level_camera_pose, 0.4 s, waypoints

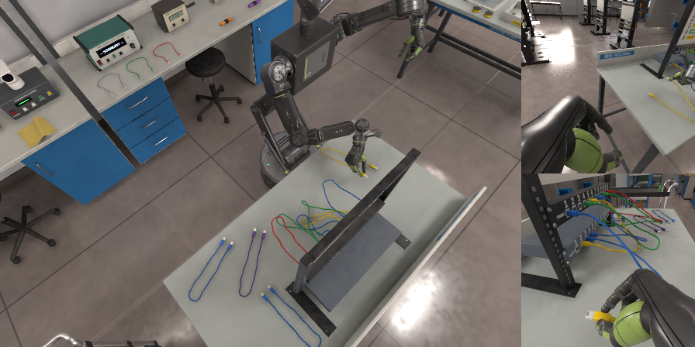R 408 1225 685, 40 78 -49, -77 -1 -64, 3, tips 15 32 124, 16 56 126, 6 46 63, -10 43 56, -22 42 51. L 669 1034 1249, -56 76 -33, -53 -2 85, 14, tips 15 -26 124, 15 -67 126, 7 -44 74, -10 -40 66, -21 -39 60. Base. Camera 1322, -5 87 49, 100 6 0
R602806421540578451423499436003t500500500i500500500m500500500r500500500l500500500 L667759562444576467447498585014t500500500i500500500m500500500r500500500l500500500 B500500500

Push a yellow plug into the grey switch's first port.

R583781401541578453425499434000t502517494i503483493 L667759563444576467447498585014
